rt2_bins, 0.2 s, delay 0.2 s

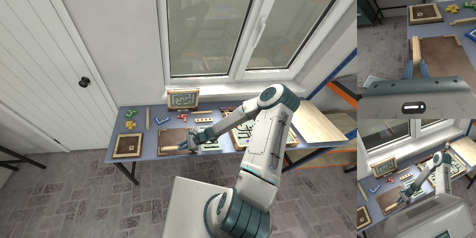R 385 245 61, -21 76 -62, 96 27 1, 17. Base. Camera -2 167 826, 62 14 -78, 22 -98 0

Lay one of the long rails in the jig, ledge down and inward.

0 128 128 127 128 128 128 255 128 128 128
